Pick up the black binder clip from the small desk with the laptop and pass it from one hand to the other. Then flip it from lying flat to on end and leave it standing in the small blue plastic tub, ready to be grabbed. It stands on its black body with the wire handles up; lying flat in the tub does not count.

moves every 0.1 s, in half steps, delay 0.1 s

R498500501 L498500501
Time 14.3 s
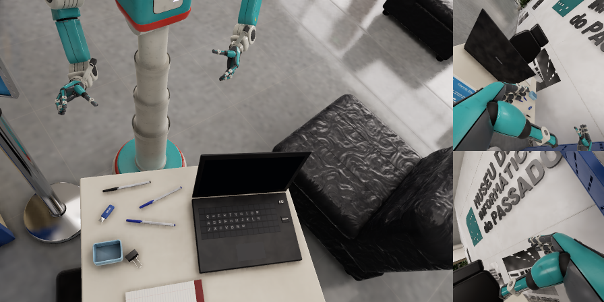C558 R445672374561492421425461446063t510492581i514569582m503570583r492570580l481569568e426644440 L531668423417485446456459580063t510508581i514431582m503430583r492430580l481431568e551632495

Rm500499500
Ri499500500m500487499r500493501l500499501
Ri497500500m500471490r500472496l501484505
Ri496500500m501464475r501461481l504464497
Rm502473472r502466465l505459479
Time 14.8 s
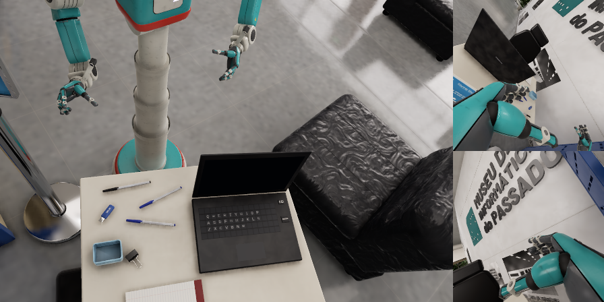C558 R445672374561492421425461446053t510492581i511569582m503541572r492543576l483551572e426644440 L531669423417485446456459580063t510508581i514431582m503430583r492430580l481431568e551632495

Rm501488479r501484468l503474470
Rr501496482l501492476
Rm500499495l500500488
Rm500500497l500500497
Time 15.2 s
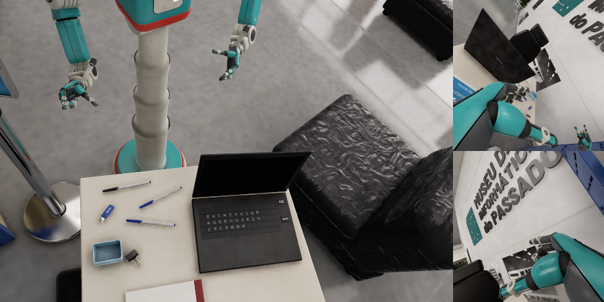C558 R445672374561492421425461446047t510492581i510569582m504529551r493526544l486525542e426644440 L531669423417485446456459580063t510508581i514431582m503430583r492430580l481431568e551632495

Rr500500499l500501498 Lm500501500
Rm500500499 Li499500500m500513499r500507501l500501501
Li497500500m500529490r500528496l501516505
Li496500500m501536475r501542478l504536497
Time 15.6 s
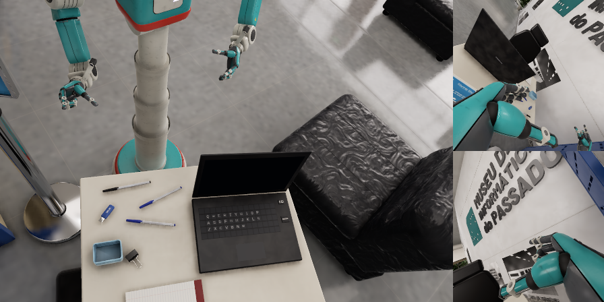C558 R445672374561492421425461446047t510492581i510569582m504529549r493526544l486526540e426644440 L531669423417485446456459580060t510508581i513431582m502445581r492440581l482435570e551632495

Lm501527472r502534465l505541479
Lm501512479r501515471l503526470
Lr501503486l501507475
Lm500501495r500500497l500500490
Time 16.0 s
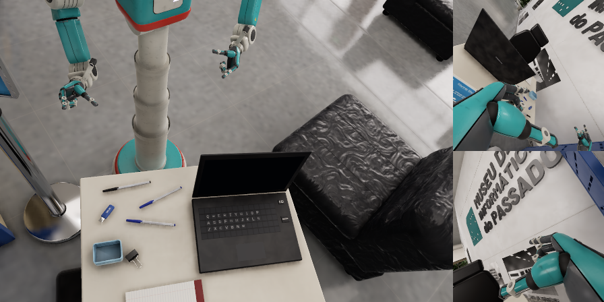C558 R445672374561492421425461446047t510492581i510569582m504529549r493526544l486526540e426644440 L531669423417485446456459580047t510508581i510431582m504471552r493474547l486475544e551632495

Lm500500497r500500497l500499496
L498500497499500498500l500500498
L499502482493498492500
L496504456485498481500r500500499
